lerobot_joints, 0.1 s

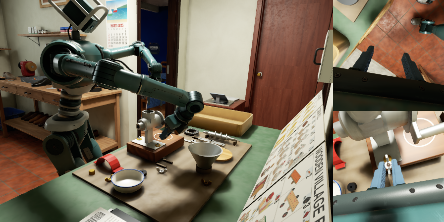R joints 87 47 -109 59 -50 97 -130, 463 -321 114, -47 43 -78, 68 73 0, 15. L joints 107 36 -118 110 -83 69 -27, 421 144 134, 0 1 -100, -99 11 0, 62. Torso joints 468. Base. Camera 427 -1159 450, 5 96 -27, 100 -4 3
{"right_j1.pos": 87.5, "right_j2.pos": 46.9, "right_j3.pos": -108.6, "right_j4.pos": 58.7, "right_j5.pos": -50.0, "right_j6.pos": 96.7, "right_j7.pos": -130.0, "right_grip.pos": 14, "left_j1.pos": 106.7, "left_j2.pos": 36.2, "left_j3.pos": -118.0, "left_j4.pos": 109.9, "left_j5.pos": -83.0, "left_j6.pos": 69.1, "left_j7.pos": -27.3, "left_grip.pos": 57, "t1.pos": 467.8, "forward.pos": 0.0, "left.pos": 0.0, "turn_left.pos": 0.0}

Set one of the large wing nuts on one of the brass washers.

{"right_j1.pos": 86.4, "right_j2.pos": 48.1, "right_j3.pos": -108.7, "right_j4.pos": 64.2, "right_j5.pos": -51.2, "right_j6.pos": 95.3, "right_j7.pos": -131.1, "right_grip.pos": 9, "left_j1.pos": 106.7, "left_j2.pos": 36.2, "left_j3.pos": -118.0, "left_j4.pos": 110.0, "left_j5.pos": -83.0, "left_j6.pos": 69.1, "left_j7.pos": -27.3, "left_grip.pos": 57, "t1.pos": 467.8, "forward.pos": -0.1, "left.pos": 0.0, "turn_left.pos": 0.0}
